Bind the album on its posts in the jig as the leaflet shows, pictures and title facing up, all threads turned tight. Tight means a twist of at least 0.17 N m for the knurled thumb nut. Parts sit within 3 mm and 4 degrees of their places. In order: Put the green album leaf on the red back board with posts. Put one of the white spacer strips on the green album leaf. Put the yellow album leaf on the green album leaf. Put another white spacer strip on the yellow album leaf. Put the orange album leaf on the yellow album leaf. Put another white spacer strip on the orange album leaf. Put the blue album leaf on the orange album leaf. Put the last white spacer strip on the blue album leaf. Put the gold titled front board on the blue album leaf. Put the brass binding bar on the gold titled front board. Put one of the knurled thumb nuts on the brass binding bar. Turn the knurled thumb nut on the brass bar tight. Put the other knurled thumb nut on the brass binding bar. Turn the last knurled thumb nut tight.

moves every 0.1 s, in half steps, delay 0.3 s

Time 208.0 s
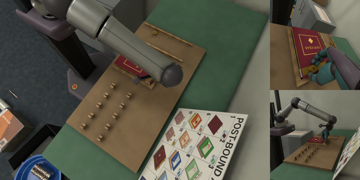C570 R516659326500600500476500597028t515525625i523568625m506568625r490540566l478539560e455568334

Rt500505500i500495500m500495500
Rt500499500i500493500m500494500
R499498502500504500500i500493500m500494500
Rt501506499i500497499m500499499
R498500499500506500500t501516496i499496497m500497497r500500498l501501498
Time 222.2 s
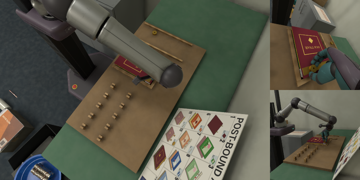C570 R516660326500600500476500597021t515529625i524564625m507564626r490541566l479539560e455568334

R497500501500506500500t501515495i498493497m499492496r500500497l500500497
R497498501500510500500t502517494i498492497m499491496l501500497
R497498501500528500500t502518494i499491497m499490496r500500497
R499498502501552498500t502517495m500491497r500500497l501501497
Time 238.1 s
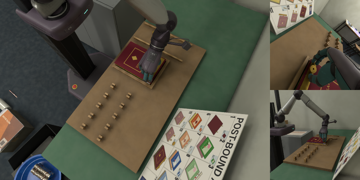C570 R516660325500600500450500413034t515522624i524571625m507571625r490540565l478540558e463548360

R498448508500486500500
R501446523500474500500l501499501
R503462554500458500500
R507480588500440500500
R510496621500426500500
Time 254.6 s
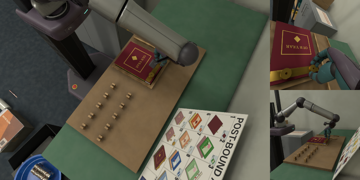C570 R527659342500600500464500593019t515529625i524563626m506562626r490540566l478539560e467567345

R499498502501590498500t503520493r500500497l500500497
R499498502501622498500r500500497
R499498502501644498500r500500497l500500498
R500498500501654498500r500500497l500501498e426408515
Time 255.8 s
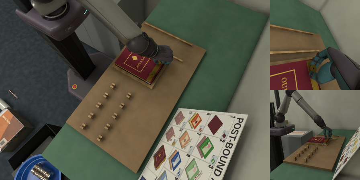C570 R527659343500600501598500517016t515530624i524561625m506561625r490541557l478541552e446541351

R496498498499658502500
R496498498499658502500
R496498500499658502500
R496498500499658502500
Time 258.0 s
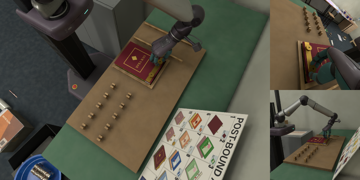C570 R526659342500600500408500461019t515527625i525562626m506561625r490542556l478542551e475562363

R498496499500356500500t500501500r500499504
R500496500500350500500r500500503l501497504
R499498502499350502500r500500502l501498503e431426501
R500498504497348501500r500500502l501499503
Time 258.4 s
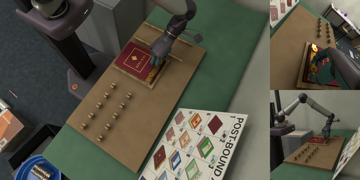C570 R527660342501600499432500427029t515524624i524569626m506568625r490540560l478541554e472555366

R498498504498348499500r500500502
R496498503500348500500r500500502
R495498504500348500500r500500502l500500501
R495498504500350500500
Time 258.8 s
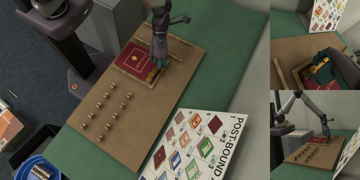C570 R527659342500600499509499400029t515525625i524569626m506568625r490540563l479539558e461543366

R494500503500350500500t500502499
R493500501500350500500e460518426
R494500499500348500500e481532431
R496496498500348500500
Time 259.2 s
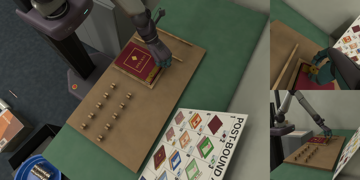C570 R528659342501600499581499442029t515524625i524569626m506568625r490540566l479539560e450537361

R495498497500348500500t499500500
R492498493500350500500
R494500494501350503500
R494500494501350503500
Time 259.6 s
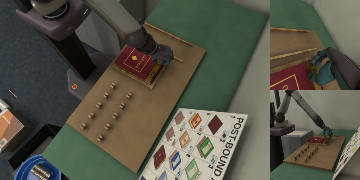C570 R528659343501600499597500523029t516525624i524569626m506568625r490540566l479539560e446541351

R496500495499350502500
R496500495499350502500
R497498496499358502500e584588520
R497498496501398503500
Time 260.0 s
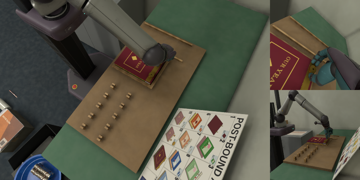C570 R527659343501600499547500588029t515525624i524569626m506568625r490540566l479539560e453553343

R499498497501442503500
hold
hold
hold
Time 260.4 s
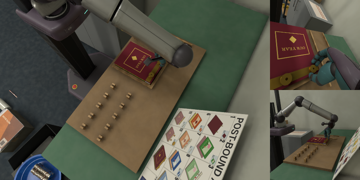C570 R527659343501600499471501596028t514525624i524569626m506568625r490540566l479539560e465566344

hold
R497498501500502500500t501504500i500495500m500496500
R497498501499502502500
Ri500494500m500496501
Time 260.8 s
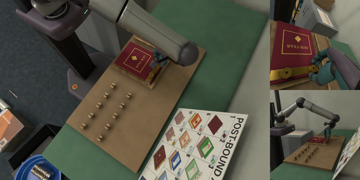C570 R527659342500600500462500592028t514525624i524569626m506568625r490540566l479539560e467568345

R497498501500502500500t500503501i500494500m500496501
R497498501500504500500t500499500i500494500m500495500
Ri500500499m500494500
R498500499500506500500t500506499i499496499m500497499
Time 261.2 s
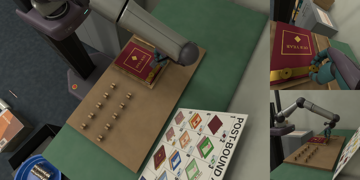C570 R526659343500600500463500593020t515528624i524563626m506564626r490540566l479539560e467568345

R498500499500512500500t501515496i499493497m500495497r500501498l500501498
R498500499500528500500t502521494i498489497m500493496r500500497l501500497
R497498501500552500500t502516496i499491498m500493497r500500497l501500497
R497498501499588497500i498492498r500500497l501501497
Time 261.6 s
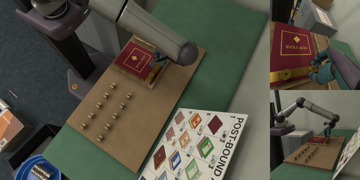C570 R526659343500600500465500594018t515528625i524562626m506561626r490540566l479539560e467568345

R497498501499622497500i498491497r500500497l501500497
R498498499499644497500t503516495m500493497r500500497l500500498e423412499
R498498499501654498500t503518494i498490496m500492496r500500497l500500498
R498498499501658498500t503520493l500500498
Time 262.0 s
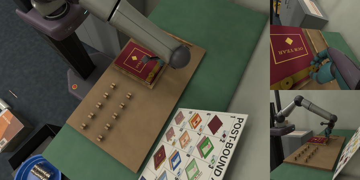C570 R527659343500600499497501600016t514530624i524561626m506561626r490540562l479540556e462564343

R498498499501658498500t503522493i498489496m499492496r500501498l500501498
R498498499499658497500
R498498499499658497500t504521493r499501498l500501499
R498498499498658499500
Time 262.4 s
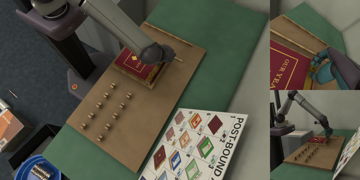C570 R527659343500600500574501567016t514529624i524561625m507560625r491540559l479540553e450549345

R498498499498658499500e540464599
R498498499498658499500r500502499l500501499
R498498499498658499500
R496498500497656501500
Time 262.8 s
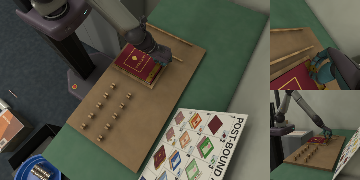C570 R527660343500600501599500484016t515529624i524560625m506560625r490541557l479541552e446539353

R495498502499656502500
R495498502499656502500
R495498502499658502500
R496498503499658502500
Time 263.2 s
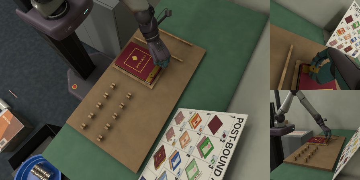C570 R527659342501600500550500413016t515529624i524560625m506559625r490543556l478542551e455537368

R496498503500658500500t502522493m500495498
R496498503502658501500
R498498504502648501500
R498498504502606501500
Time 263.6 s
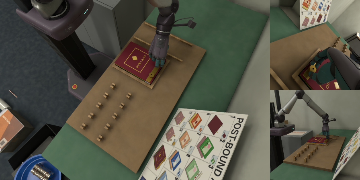C570 R527659342501600499463500407016t516529624i524560625m506559624r490543556l478542551e467546371

R497498501502558501500
R497498501500522500500
hold
hold
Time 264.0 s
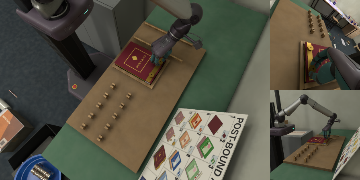C570 R526659342500600499410500457016t515529624i524560625m506559625r490543556l478542551e476560368

hold
Rt501511497i499495498m500497499
R501500498500496500500t500501500i500499500m500499500
R501500498500492500500t500498500i500502500m500502500
R501500498501482498500t500496500i500504500m500504500
R501500498501446498500t500496500i500507500m500508500r500499502l500499501
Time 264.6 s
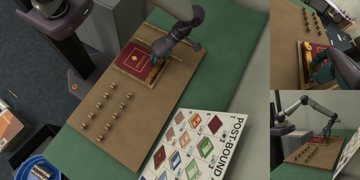C570 R526659343500600499407499463016t515529624i524561625m506559625r490543556l478542551e476562367

R501498498500404500500m500507500r500497503l501497503
R501498498500370500500t500500499r500498506l501498505
R500496500500356500500t500502500r500499504
R500496500500350500500l500500502
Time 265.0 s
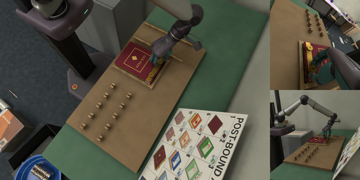C570 R526660342500600500412500453025t515524625i524565625m506564625r490543556l478541551e476561367

R499498502500348500500r500500502l500500502
R498498504500348500500
R498498504500348500500r500500502
R497498505500348500500r500500502l500500502
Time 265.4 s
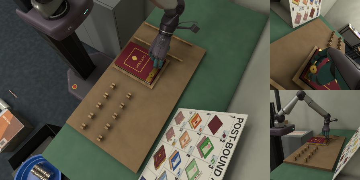C570 R527660342500600500467500406029t515525625i524569626m506568625r490540562l479539556e468548369

R497498505500348500500t499501499r500500502
R495500504500350500500r500500502
R494500503502350501500t499501499l501500501
R492500502502350501500
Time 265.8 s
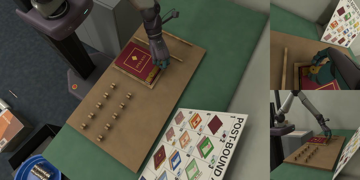C570 R527659342500600499550499413029t516524625i524569626m506568625r490540564l478539558e456539366

R491498500502348501500t499502500e475534420
R492496498500348500500t500501500
R493498496500348500500
R494498494502350501500
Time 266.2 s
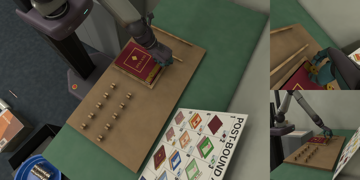C570 R528660343500600499598500480028t515525624i524569626m506568625r490540566l479539559e447538357

R494500494502350501500
R494500494502350501500e566592470
R496500495502350501500
R497500496501350503500
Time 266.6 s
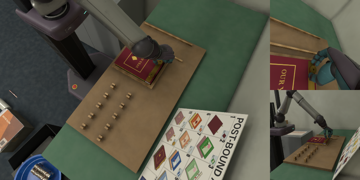C570 R527659343500600499579501561028t515525624i524569626m506568625r490540566l479539560e448546346

R497498496501358503500t500500501
R497498496501396503500
hold
hold
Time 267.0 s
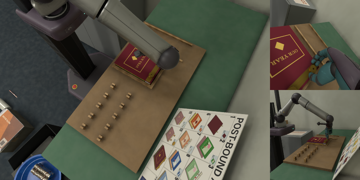C570 R527660343501600499507501600028t515526624i524569626m506568625r490540566l479539560e459560343

hold
hold
hold
Rt500507500i500494500m500496501
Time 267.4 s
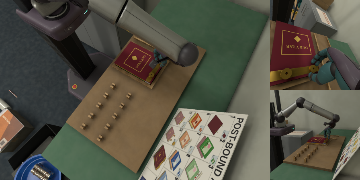C570 R527659342500600500463500593028t515526625i524569626m506568625r490540566l479539560e466568345

R499498502498500499500
Rt500507499i500494499m500495500
Rt500501499i500494499m500494499
R496498503500502500500i499499500m500494500
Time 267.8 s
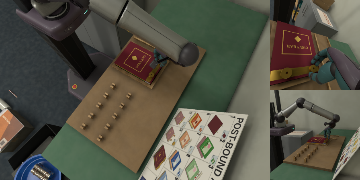C570 R527659342500600500463500593022t515529625i524565626m506566626r490540566l479539560e467568345

R497498501500504500500t500507498i499498499m500499499
R498498499500506500500t501516496i499496498m500497498r500500498l500500498
R498498499500510500500t502522493i499492497m500494496r500500497
R497498501500528500500t502517495i499493498m500494497r500500497l501500497
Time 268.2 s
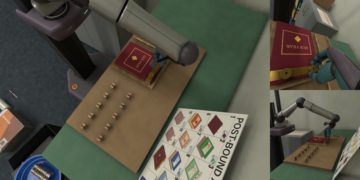C570 R527659343500600499463501593019t515528625i524562626m506561626r490540566l479539560e467568345

R496498503500552500500t502517495i498492498r500500497
R496498503501590498500t502518494m500493497r500500497l501500497
R498498504501622498500t502521493i498491497m500492497r500500497e433426489
R499498502501644498500t503522493i498490497r500500497l500500498
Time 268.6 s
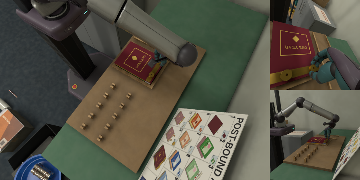C570 R527660342500600499472501596016t515531624i524562625m506562625r490540563l479539557e466567344

R499496502501654498500r500501497l500500498
R500496500501658498500
R500498500499660497500
R498498499499660497500r499501498l500501499
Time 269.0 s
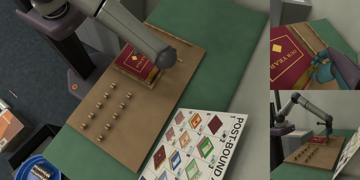C570 R527660343500600499537501593016t515531625i524562625m506562625r490540559l479539554e456557342

R498498499499660497500
R496498498498660499500
R497498496498660499500i499491497r500501499l500501499e537462600
R497496496496660498500
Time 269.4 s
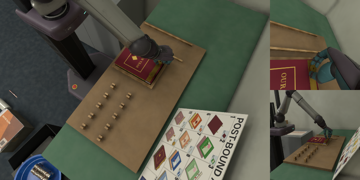C570 R527660343500600500595500530016t515530625i524562625m506561625r490541557l479540552e446543347

R497496496496660498500
R495496497497658501500
R495498497499658502500
R494498499499658502500
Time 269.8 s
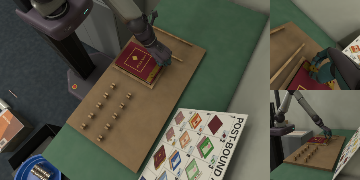C570 R527660343501600500583500444016t514530625i524561625m506561625r490542556l478541551e450537361

R494498499500660500500
R494498499500660500500
R494498499500660500500
R494498499501658503500
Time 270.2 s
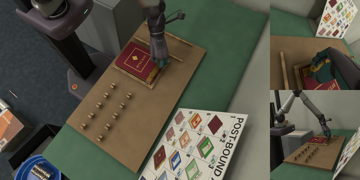C570 R527660342501600500509500400016t514530625i524561625m506561625r490542556l478541551e461541370

R494498499501650503500
R495498502501608503500
hold
R496498500500524500500
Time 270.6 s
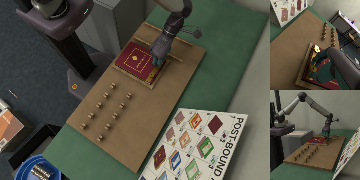C570 R527660342501600499428500431016t514530625i524561625m506561625r490542556l478541551e472554370

Rt504523492r500501500l500501500
hold
hold
R496498498500498500500t501512497i499495499m500497499
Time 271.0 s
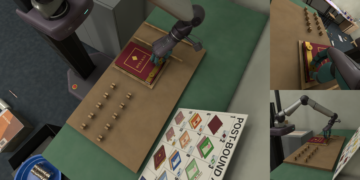C570 R527660342500600499408500461016t515531625i524562625m506561625r490542556l478541551e476562367

R498498499500496500500t499500500i500499500m500499500r500499500l500499500
R498498499500494500500t499498500i500502500m500502500
R498498499500484500500t499496500i500504500m500504500e502494513
R499498497500446500500t500494500i500506500m500507500r500499502l501500501
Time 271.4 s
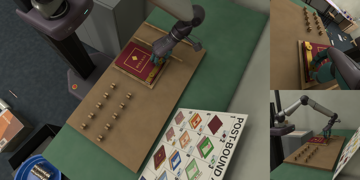C570 R527660343500600499408500461017t516530625i525562626m506562625r490543556l478542551e476562366

R499498497499404502500t500496500i499505500m500506500r500497503l501499504
R498498499499372502500t500499499i499502500m500503500r500499506l501499503
R497498501499356502500l500499505
R499498502500350500500m500499500r500500503l500499504
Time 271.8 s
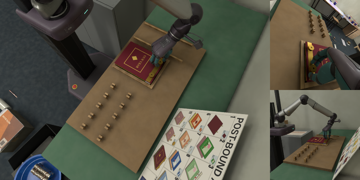C570 R527660342500600499415500447028t515525625i525568626m506567625r490541557l478541552e476561368

R499496502500348500500r500500502l500499504e430422503
R498496504500348500500r500500502
R496498503499348502500r500500502
R495498504499350502500r500500502
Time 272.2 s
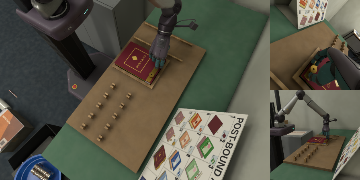C570 R527660342500600499478499402029t515525624i524568626m506569625r490540563l478539558e468548370

R495498504500350500500t500501500
R494500506502350501500
R491500504502348501500
R490500501501348503500t499502500e446526394
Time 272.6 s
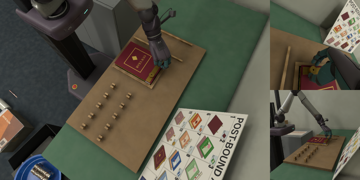C570 R528659342500600499559499419029t515524624i524568626m506568625r490540565l478539559e457538369

R492498498502348501500e464538403
R493496496500350500500e490550422
R493498496500350500500e513562434
R493498496502350501500t499501500e535574444
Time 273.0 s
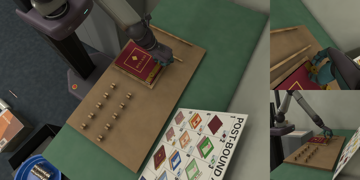C570 R528660343499600499600501491028t515525624i524568626m506568625r490540566l478539559e448538356

R493500496502350501500e553584456
R494500494502350501500
R496500495501350503500
R496500495501350503500
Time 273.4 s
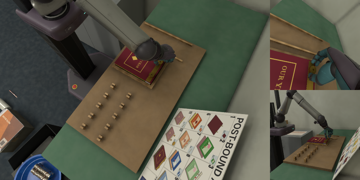C570 R527659343500600498572501569029t515525625i524568626m506568625r490540566l478539559e448546346

R496498495501358503500
R496498498501396503500
hold
R498498499
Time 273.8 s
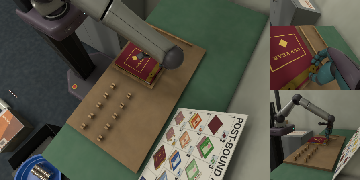C570 R527660343501600499496501600028t515525625i524568626m506568625r490540566l478539559e459561342

hold
hold
hold
Rt500506500i500494500m500495500
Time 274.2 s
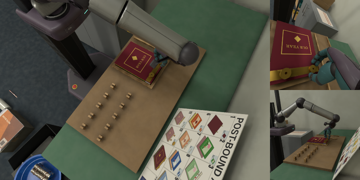C570 R527660343500600500462501593028t515525625i524568626m506568625r490540566l478539559e466568344

R496500498
R496500498500502500500t500506500i500494500m500495500
Rt500500499i500494500m500495500
R498498499500504500500t501502499i500498499m500499500
R498498499500504500500t502510497i499496498m500497498r500500499
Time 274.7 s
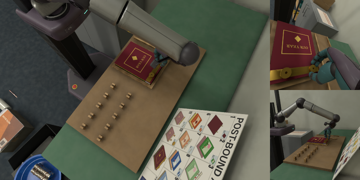C570 R527660342500600499462501593021t515528625i524564626m506564625r490540566l478539559e466569344

R496498498500506500500t502519495i498493497m500494497r500500497l501501497
R496498498500510500500t503522493i498490497m499491496
R497498501500528500500r500500497
R497498501501552498500i498489496r500500497l500500498
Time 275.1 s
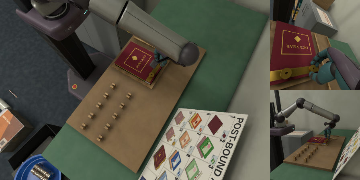C570 R527660342500600499464500593018t515529624i524562626m506563625r490540565l478539559e466569344

R497498501501590498500l500500498
R499498502501622498500r500500497l500501498e433426489
R499498502501644498500
R499498502501654498500r500501497l500501498
